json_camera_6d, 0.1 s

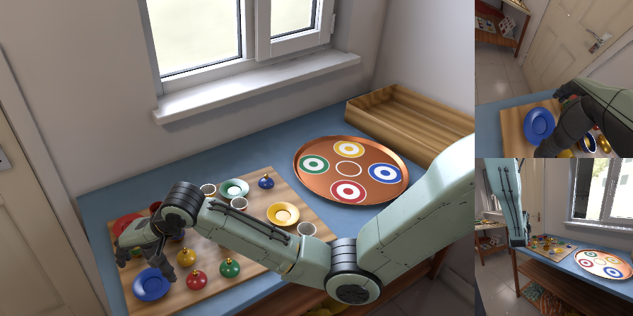R -213 258 826, 4 80 60, -92 -21 34, 114, tips 20 -10 148, 31 123 150, 8 123 150, -13 48 80. Base. Camera 1543, -4 -80 -60
{"arm": {"position": [-0.213, 0.258, 0.826], "rotation": [-0.396, 0.563, -0.725, -0.917, -0.207, 0.340], "gripper": 0.114, "thumb": [0.020, -0.010, 0.148], "index": [0.031, 0.123, 0.150], "middle": [0.008, 0.123, 0.150], "ring": [-0.013, 0.048, 0.080]}, "base": [0.000, 0.000, 0.000]}

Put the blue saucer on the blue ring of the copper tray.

{"arm": {"position": [-0.213, 0.263, 0.830], "rotation": [-0.396, 0.564, -0.725, -0.917, -0.207, 0.341], "gripper": 0.114, "thumb": [0.020, -0.011, 0.148], "index": [0.030, 0.123, 0.150], "middle": [0.008, 0.123, 0.150], "ring": [-0.013, 0.049, 0.079]}, "base": [0.000, 0.000, 0.000]}
